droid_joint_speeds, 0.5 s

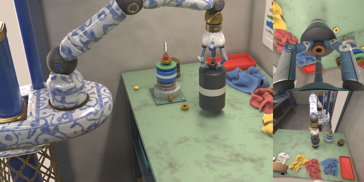R joints 15 46 26 65 -19 73 -116, 640 -15 225, 1 0 -100, -58 81 0, 32, tips 0 -23 145, 21 13 146, -21 13 146. Torso joints 587. Base. Camera 115 -1351 926, 14 86 -49, 98 -19 -7

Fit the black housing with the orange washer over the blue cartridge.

[-0.12, -0.33, 0.08, -0.06, 0.10, 0.38, 0.15, 0.88, 0.000, -0.002, 0.001, 0.000, 0.000, 0.000, 0.000, 0.000, 0.000, 0.000, 0.000, 0.000, 0.000]
